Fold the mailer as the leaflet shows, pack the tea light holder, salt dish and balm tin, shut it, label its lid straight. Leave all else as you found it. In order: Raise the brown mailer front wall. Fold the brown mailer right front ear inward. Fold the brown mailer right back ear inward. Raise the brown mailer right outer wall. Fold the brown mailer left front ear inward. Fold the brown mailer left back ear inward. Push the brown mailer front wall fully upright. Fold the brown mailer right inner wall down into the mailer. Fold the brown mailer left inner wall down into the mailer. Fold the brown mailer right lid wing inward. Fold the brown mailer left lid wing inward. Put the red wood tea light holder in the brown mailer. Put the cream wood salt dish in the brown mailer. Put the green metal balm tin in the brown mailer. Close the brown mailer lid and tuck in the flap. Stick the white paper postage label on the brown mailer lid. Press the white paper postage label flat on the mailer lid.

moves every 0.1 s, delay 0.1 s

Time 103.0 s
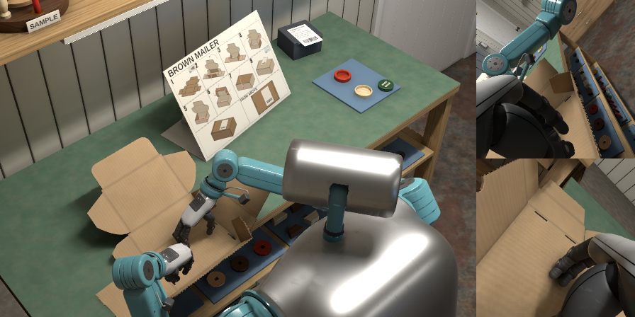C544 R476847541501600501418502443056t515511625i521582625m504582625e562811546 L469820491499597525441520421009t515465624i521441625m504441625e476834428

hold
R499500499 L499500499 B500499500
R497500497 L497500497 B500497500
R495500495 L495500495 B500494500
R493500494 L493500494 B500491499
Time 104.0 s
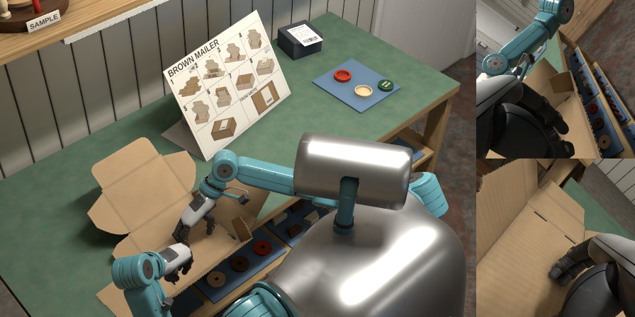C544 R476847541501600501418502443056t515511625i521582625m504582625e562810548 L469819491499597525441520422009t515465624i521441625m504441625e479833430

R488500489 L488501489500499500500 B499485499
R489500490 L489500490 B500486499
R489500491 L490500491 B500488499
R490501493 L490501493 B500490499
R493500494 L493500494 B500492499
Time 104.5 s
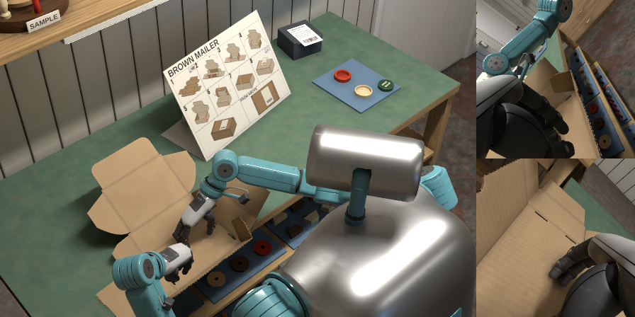C544 R476847541501600501418502443056t515511625i521582625m504582625e563809550 L469820491499597525442520421009t515465624i521441625m504441625e482833431

R495500496 L495500495 B500494500
R497500497 B500496500
R498500498
hold
L499500500
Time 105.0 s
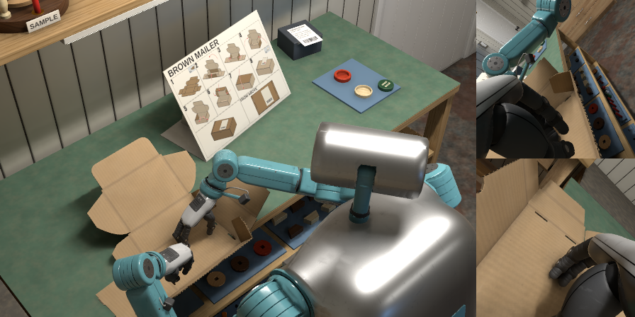C544 R476847541501600501418502443056t515511625i521582625m504582625e563808550 L469820491499597525441520421009t515465624i521441625m504441625e483832431

hold
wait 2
R500502500
R500505500
R501508500
R502510500
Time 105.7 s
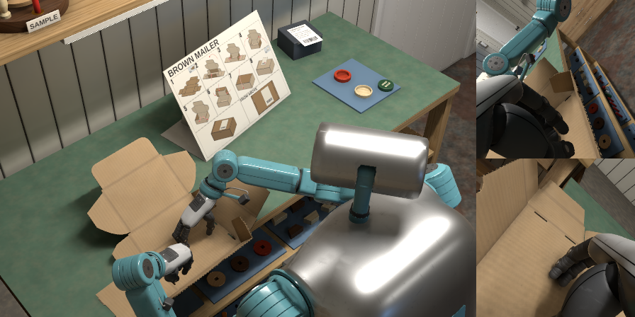C544 R475847540501600501418501443055t515511625i521582625m504582625e563808550 L469820491499597525441520421009t515465624i521441625m504441625e483832431

R502513501
R503515501m500501501
hold
Ri500502501
Rt500501500
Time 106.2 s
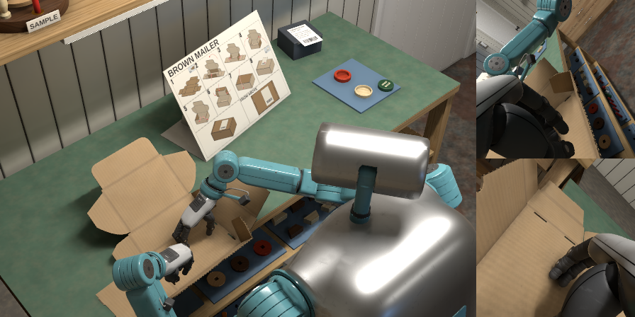C544 R475847540500600501418500443056t515511625i521581625m504582625e563808550 L469820491499597525441520421009t515465624i521441625m504441625e483832431

hold
hold
R503517501i500503500 L500505492505500500500e507504482
L502512480512500500500e520509457
Rt500501500m499502501 L503516473516499499500e531509443
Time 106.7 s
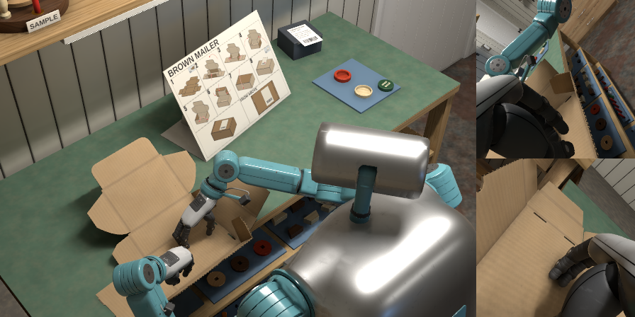C544 R475847540499600500418500443056t515511624i521581625m504582625e563809550 L470822487499594533441526423009t515465624i521441625m504441625e487834423

L503517472517499499500e537505443
L500521476512500498500e535502458
R503517501i500504500 L496528480506500496500
L492534488500500495500
R503518501 L491537495496500494500
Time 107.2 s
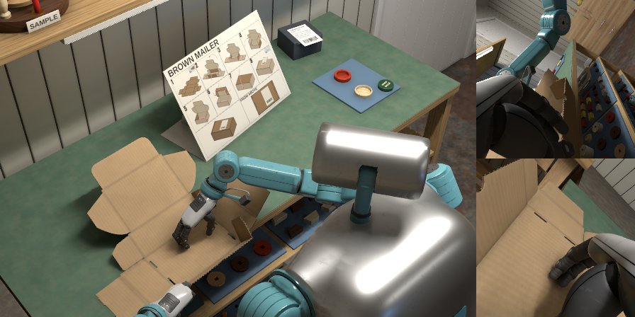C544 R475847540499600500418500443056t515511624i521581625m504582625e563809550 L470834476503587549444542429009t515465624i521441625m504441625e504836404

L491534505495500495500
Rt501502500m500503501 L493528514
Ri500505501 L496517514
L498507507
hold
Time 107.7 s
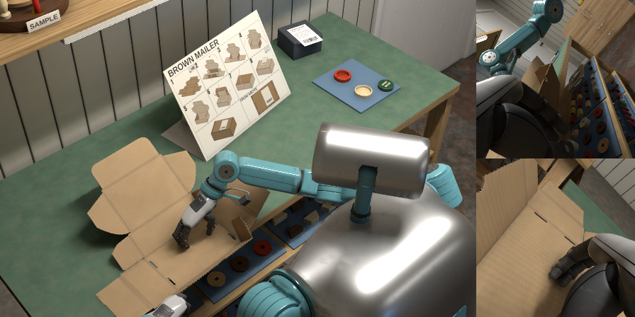C544 R475847540499600500418499443056t515511624i521582625m504582625e564809550 L468846479507589546446542427009t515465624i521441625m504441625e504837407

L499501501
Rt501502501
Ri500505500
L498501501
L497501501
hold
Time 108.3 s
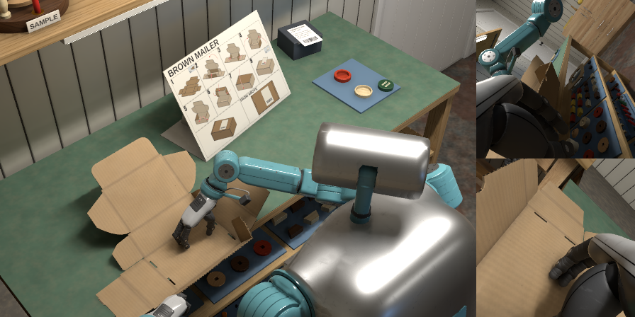C544 R476847540500600500418500443056t515512625i521582625m504582625e563808550 L468846479506589546446541427009t515465624i521441625m504441625e503837407

L498501501
Rt501501500
Ri500505500
L496500503
L487497511
L479493519
L476490522498501500500e471497522
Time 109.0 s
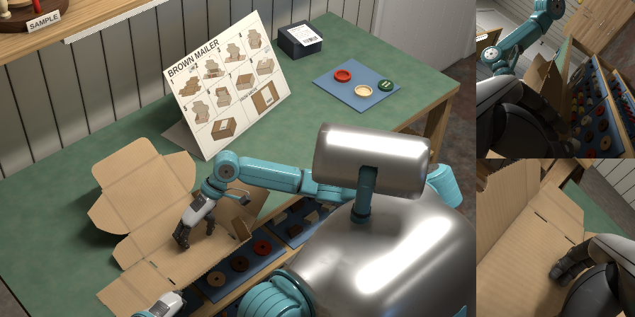C544 R476847540499600501418500443056t515511624i521582625m504582625e563808550 L463844483506589546446541427009t515465624i521441625m504441625e498836410

L479488523497502498500
Ri500506501 L483487526495503496500
L490487529494503495500
L499488530493503494500e471487519
Rm500503501 L508491529492504493500e478488516
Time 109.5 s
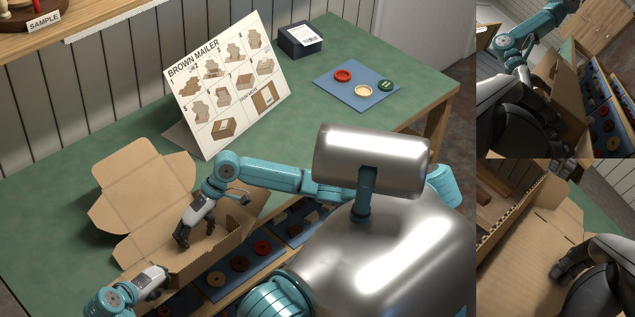C544 R476847540499600500418499443056t515512624i521582626m504583625e564809550 L457838496515592537444539426008t515465624i521441625m504443625e481831422

L515498526494503494500m500498501
L521504523496503496500m500497501
Ri501506500 L525510517m500499500
Rt501500501 L525513510
Rm500502501 L521513504i500498501
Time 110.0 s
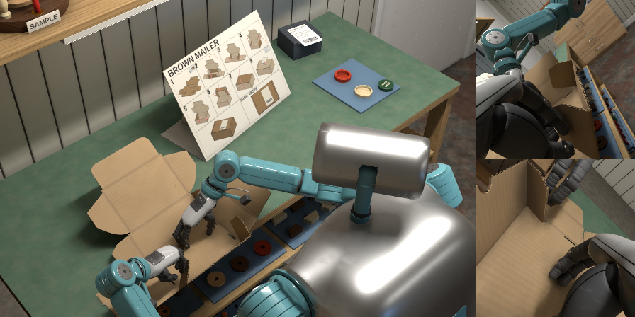C544 R476847541499600500418499443056t515512624i521582626m504583625e564809550 L468839506522593529443537426009t515465624i521443625m504441625e482832427

L512506500
L498489495i500498501
Ri500506499 L487474490
L481468485
L477470488500499499500e476485494
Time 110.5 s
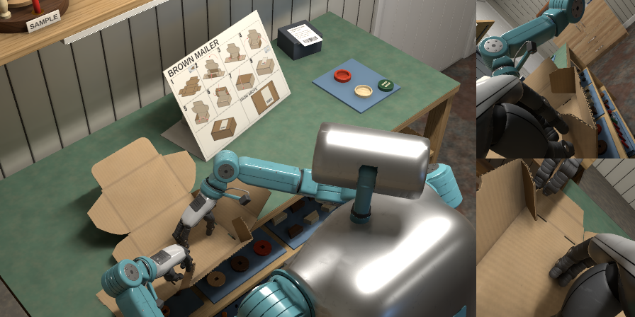C544 R475847540500600501418500443058t515511625i521586625m504582625e563808550 L467832502522593530443537426010t515465624i521440626m504441625e479830425

Rt500501499i499500500m500501500 L470475504500497499500i500501499e471481503
Rt500507499i500493500m500499500 L469481517500497500500
Rt501514499i500489500m500496500 L480491514
Rt501517499i500487500m500496500 L493498505
Rt501515499i499489500
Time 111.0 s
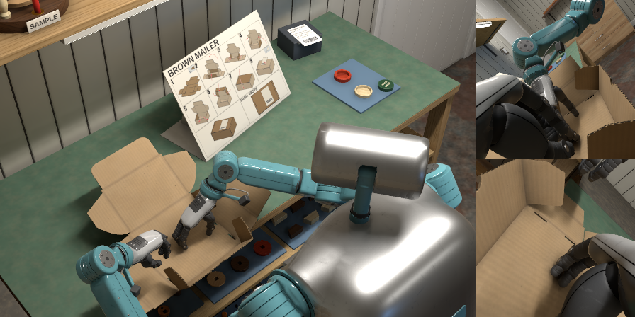C544 R475847540500600501418500443057t515511624i521586625m504580625e563808550 L457823505522593530446537425009t515465624i521441625m504441625e470823428

Rt501512499m500499500
Rt501508499i500492500m500502500
Rt501505500i500493500
Rt501503500i500494500
Rt501502501i500495501m500502501 L499502501
Ri500496501
Rt501501501m500502501
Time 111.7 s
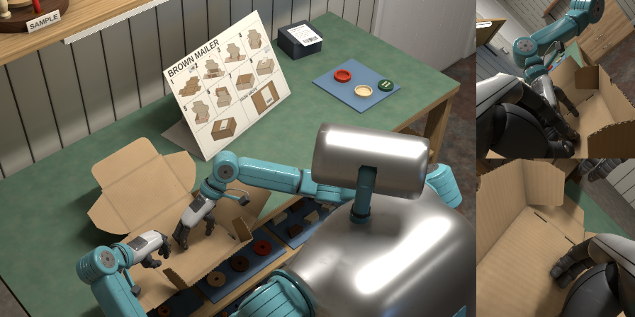C544 R475847540500600500418500443055t515512624i521584625m504580625e563808550 L457824505521593531446537425009t515465624i521441625m504441625e470824428

Ri500497500
Rm500502500 L498501502
L485504504501497499500
Rt501500500 L467507507503492497500
L456510509504490497500
L454510510505490497500
Ri500498500 L453510509505490498500
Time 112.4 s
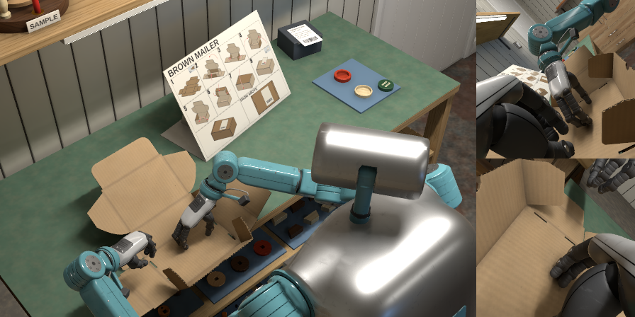C544 R475847540500600501418500443055t515512624i521584625m504581625e563808549 L443826507521590537455543421009t515465624i521441625m504441625e467821431

L453510509505489498500
L455512512505490498500
L459515515504491498500
L465521519502494499500
L471526523
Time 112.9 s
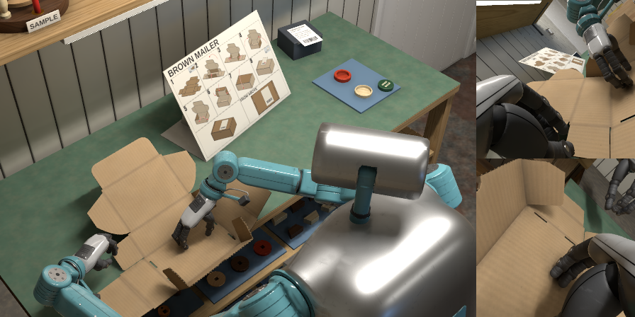C544 R475847540500600501418500443055t515512624i521584625m504581625e563808549 L420832513518586548471551419009t515465624i521441625m504441625e461813439

L479527524
L488525522
L495523519
L506516519
L513510519
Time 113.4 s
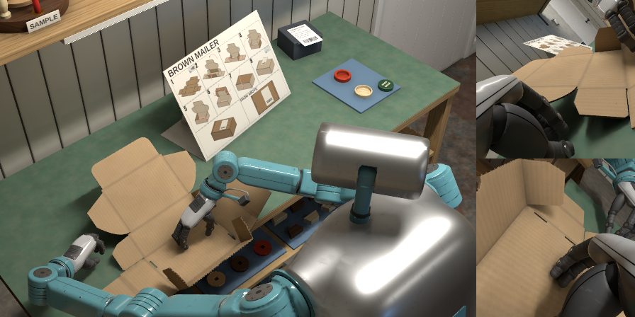C544 R475847540500600501418500443055t515512624i521584625m504581625e563808549 L413844524518586549472552419009t515465624i521441625m504441625e456801453

L510506513
L503502505
hold
hold
L508499491500501500500
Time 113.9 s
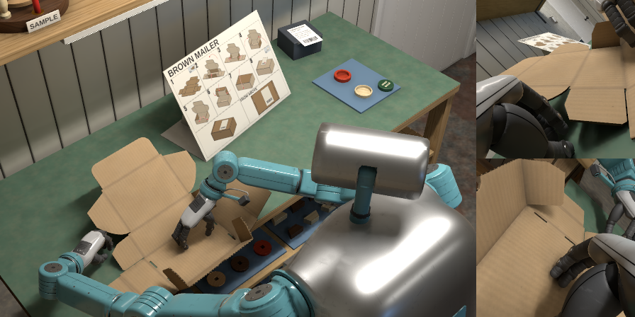C544 R475847540500600501418500443055t515512624i521584625m504581625e563808549 L417846527517586548472551419009t515465624i521441625m504441625e458804453

L518496481499503501500
L523492477498505501500
L524488481497506501500
L526486488497508501500
L528486495496510501500
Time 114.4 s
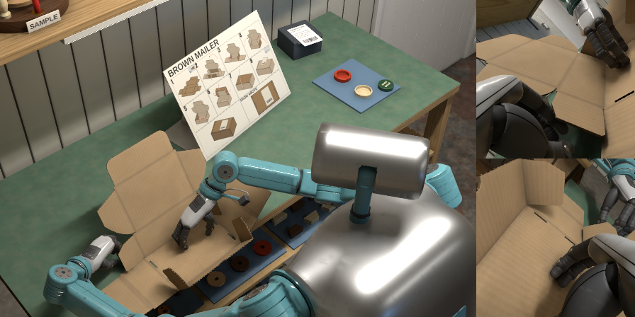C544 R475847540500600501418500443055t515512624i521584625m504581625e563808550 L429840518519588544464548420009t515465624i521442625m504441625e465818441

L527486506495511502500i501499501
L527488517495511502500
Rt499503500 L528494525497509502500
L527503529498506502500m500494502
Rt500505500i501502501 L519513528m500495502
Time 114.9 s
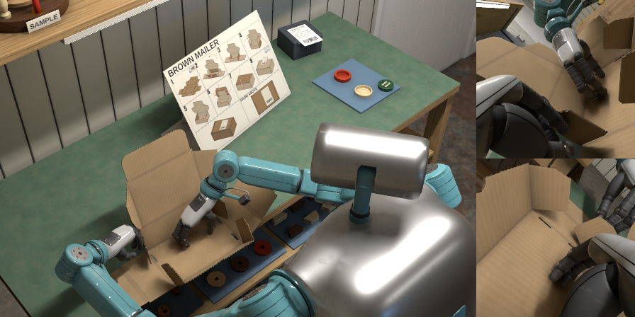C544 R475847541500600501417500444057t516508624i520579624m504580624e563808550 L441836524523591535452542423008t515465624i521442626m504444624e467818446

Rt500505500 L511518526m500495502
L504515519m500496501
L498507511
L489488501
L481472493m500498501
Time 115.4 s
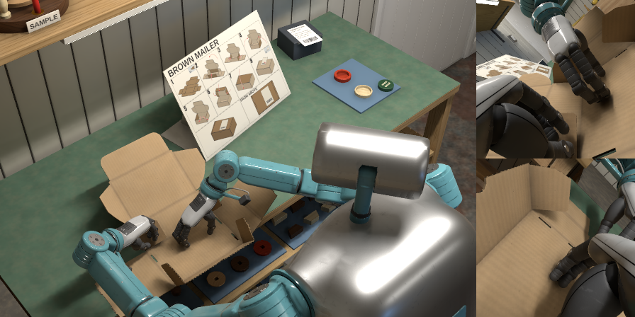C544 R475847541499600501417500444057t516508624i520579625m504581624e563809550 L444841533522591534450541424010t515465624i522441626m504440625e467816452

L479467487499501501500
Rt500504500 L485469483498502501500m500501500
Ri501503501 L502469477496502502500m500502499
L515471473495502503500m500503499
L514483481497502502500
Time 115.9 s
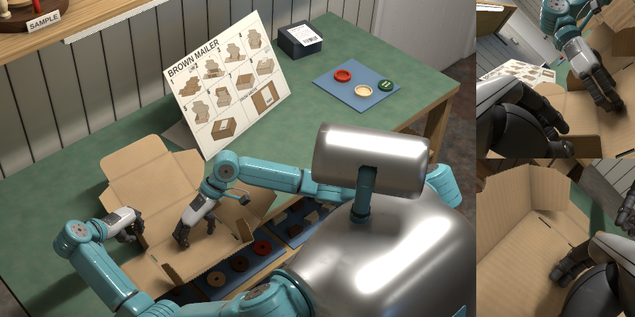C544 R475847541499600501417500444057t516508624i520579625m504581625e563809550 L440824524520593530447536423010t515465624i522441626m504440626e462813446

Lm500501500
hold
hold
L500499507494503504500t500503501i499497500m500497500
L501497513489506508500t500509501i499492500m500491500
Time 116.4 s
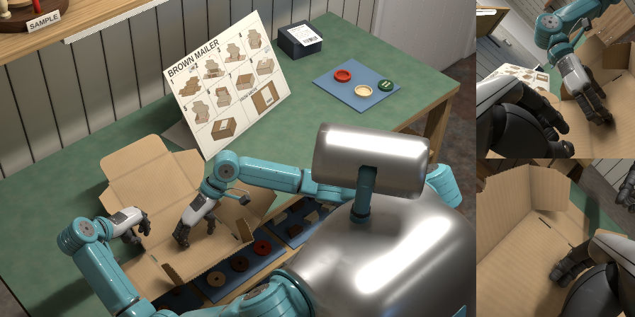C544 R475847541499600501417500444057t515508624i520579625m504581625e564809550 L443821520519594528445534423009t515465624i522441626m504441625e461812446

L501497516488508510500t500513500i500487500m500487500
L500498515488508510500
L500499514488507510500
L501502513489507510500
L500512509493504506500
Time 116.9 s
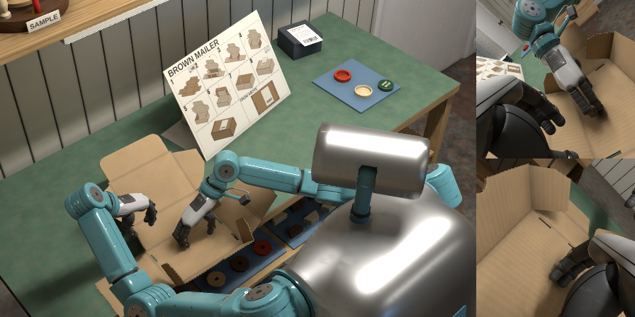C544 R475847541499600500417500444057t515508624i520579625m504581625e564809550 L443819527504600504432506427035t515478624i521428626m504428625e458800458

L499522505497501502500
L498528502
L499531501
L499532500
L499530500
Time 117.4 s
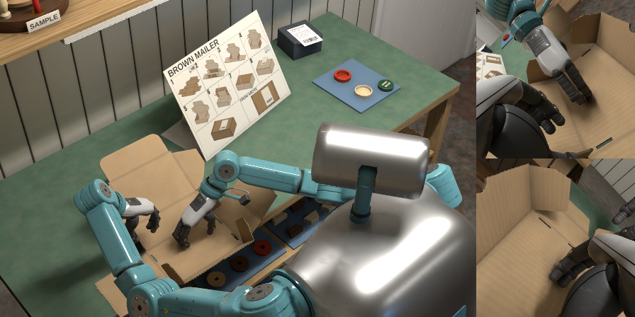C544 R475847541499600500417500444057t515508624i520579625m504581625e564809550 L443832528500600499430500429036t515478624i521427626m504428625e460804458

L499519501
hold
hold
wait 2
Lt500497500i500505500m500503500
Lt500495500i500507500m500505500
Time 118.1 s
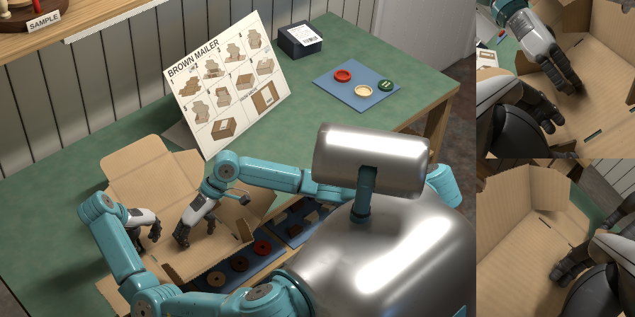C544 R475847541499600500417500444057t515508624i520579625m504581625e564809550 L443838528500600499430500429036t515478624i521428626m504428625e461805457

Lt500495500i500507500m500505500
Lt500496500i500507500m500505500
Lt500496500i500507500m500505500
Lt500496500i500507499m500505500
Lt500496500i500507499m500505500
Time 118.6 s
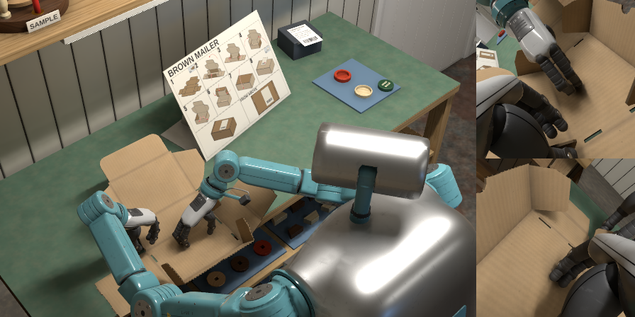C544 R475847541499600500417500444057t515508624i520579625m504581625e564809550 L443838528500600499430500429019t515472624i521439626m504436625e461805457

Lt500496500i500506500m500505500
Lt500496500i500505500m500505500
Lt500495500i500505500m500506500
Lt499495500i500504500m500506500
Lt499495500m500506500
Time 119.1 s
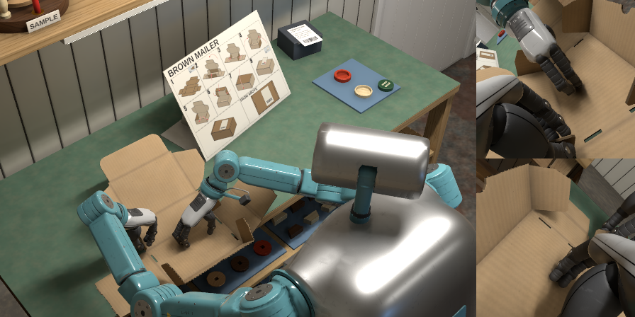C544 R475847541499600500417500444057t515508624i520579625m504581625e564809550 L443838528500600499430500429005t516466624i522447626m504444626e461805457

Lm500505500
Lt501489496i499508496m500504497
Lt503478491i498515493m500507495
Lt504471486i498518491m501510494
hold
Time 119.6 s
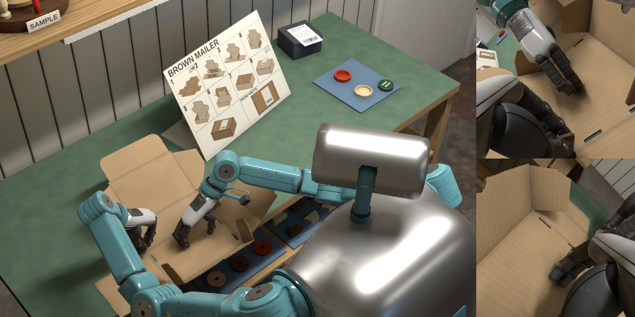C544 R475847541499600500417500444057t515508624i520579625m504581625e564809550 L443838528500600499430500429000t515462624i521451625m504447625e461805457

Lt504472487i498519491
Lm500511494
hold
hold
L504504496503500504500
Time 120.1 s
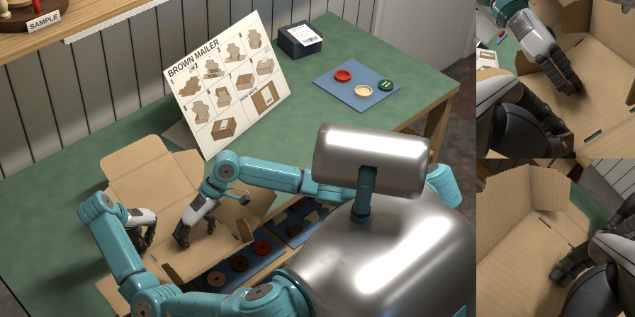C544 R475847541499600500417500444057t515508624i520579625m504581625e564809550 L443838528501600499430500429000t515462624i521451625m503447625e461805457

L510508491506500508500
L512512488506500509500
L512514490506500509500
L511518491506499509500m502509496
L510519492505498508500
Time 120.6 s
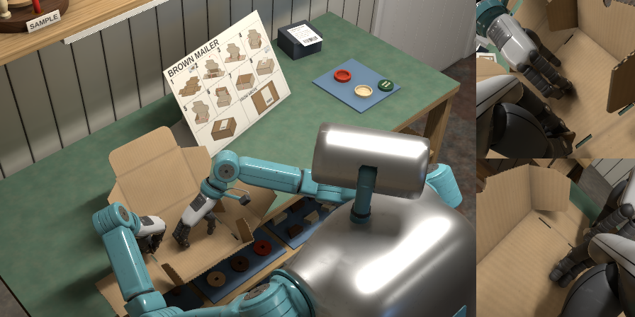C544 R475847541499600500417500444057t515508624i520579625m504581625e564809550 L448841525485598510430497429000t515462624i521451625m503448624e465817444

L506515495503498504500
hold
Li498520490m500507497
hold
L499505500
L499507500
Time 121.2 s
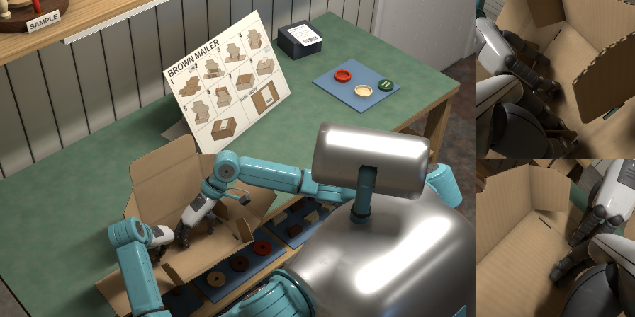C544 R475847541499600500417500444057t515508624i520579625m504581625e564809550 L451844524479597515432497427000t514462624i521451625m504449624e467820440

L499510500
L499511500
L498510499
L498510499
L497510499t505472487m500506498
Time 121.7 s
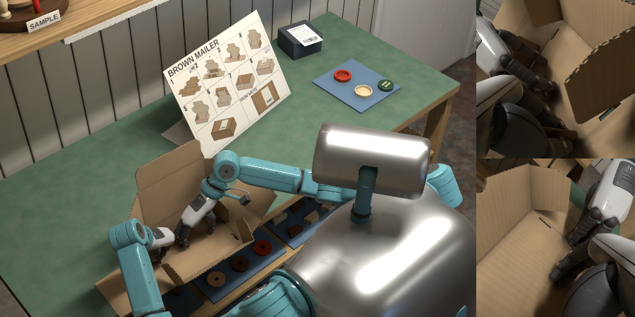C544 R475847541499600501417500444057t515508624i520579625m504581625e564809550 L451846523479597515432497427000t515462624i521451625m504449624e468820439

L497509499
hold
hold
R501489500500500498500t500512500i501498500m500496500 L497509500
R503475500500500499500t501522498i501492499m500493499 L497511500
